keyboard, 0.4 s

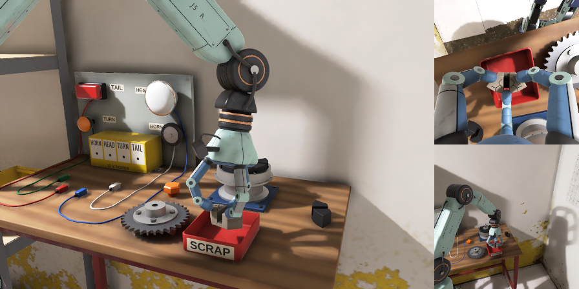R 7 299 598, -14 97 -20, -39 13 91, 35, tips 0 -27 133, 23 13 133, -21 12 133. Camera 365, 0 28 96, 100 1 0

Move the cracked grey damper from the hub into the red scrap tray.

> a1 f8 x15 thumb 0 0 1
